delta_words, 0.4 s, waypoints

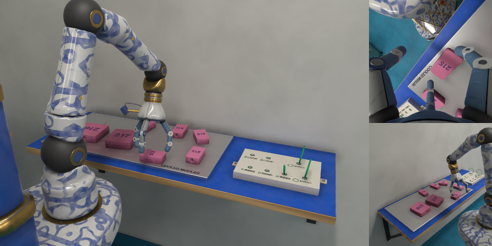R -118 517 994, -9 94 -33, 25 35 90, 107, tips 0 -62 147, 53 30 146, -53 31 147. Base. Camera 584, 0 40 92, 100 0 0

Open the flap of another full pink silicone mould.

R up 6 away 7 cw 1 open 3t500498500i502501500m499501500 B500500500
